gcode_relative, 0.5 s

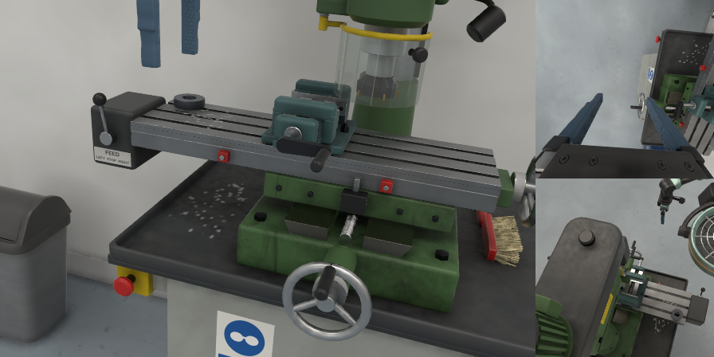R 409 -101 430, 2 -1 -100, 1 100 -1, 80. Camera 676 -627 539, -25 88 -40, 95 30 7

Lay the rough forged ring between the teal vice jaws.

G91 G1 X-41.7 Y94.1 Z-21.8 A-1.1 B-7.3 C-3.9 S80.0
